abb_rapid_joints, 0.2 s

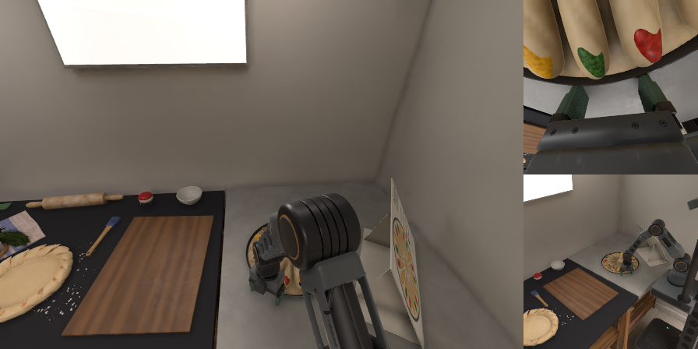R joints -14 38 114 1 30 50, 457 104 15, -2 1 -100, -60 -80 1, 80. Torso joints 590. Base. Camera 28 159 739, 84 -8 -54, -9 -100 0
MoveAbsJ [-14.4,37.6,113.6,1.2,29.8,50.2], vmax, fine, tool0;
g_MoveTo 80.2;
Set_torso [590.4];
Set_base [0.0,0.0,0.0];

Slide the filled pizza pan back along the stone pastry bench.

MoveAbsJ [-11.0,40.0,108.4,0.7,32.3,47.2], vmax, fine, tool0;
g_MoveTo 80.0;
Set_base [0.1,0.0,0.0];
